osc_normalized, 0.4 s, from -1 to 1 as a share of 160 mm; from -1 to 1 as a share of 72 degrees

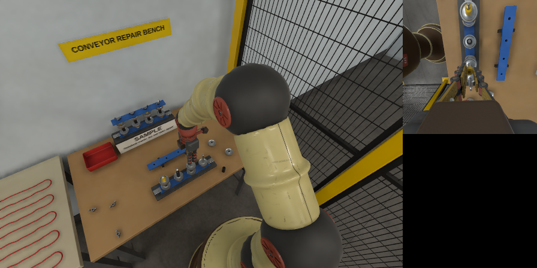R 503 80 165, 0 0 -100, 96 27 0, 16. Base. Camera 48 170 937, 59 -19 -78, -30 -95 0

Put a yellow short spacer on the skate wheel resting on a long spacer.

[0.012, -0.001, -0.004, 0.000, 0.000, 0.000, 0.88, 0.000, 0.000, 0.000]
